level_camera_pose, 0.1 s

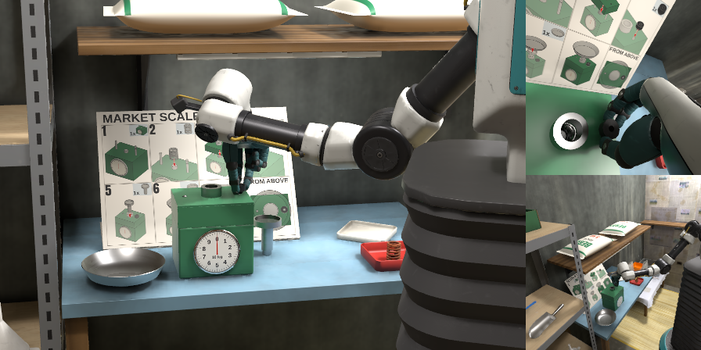R -42 454 1636, 0 100 -1, 30 1 96, 19, tips 15 30 124, 24 64 124, 5 63 123, -10 41 58, -21 41 52. Base. Camera 620, 0 26 97, 100 -1 0
R489613659500600499530501596019t500500500i500500500m500500500r500500500l500500500 B500500500

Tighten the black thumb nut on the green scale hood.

R490613659500600500564500576004t502521493i498491497m500493497r499501499l500500499
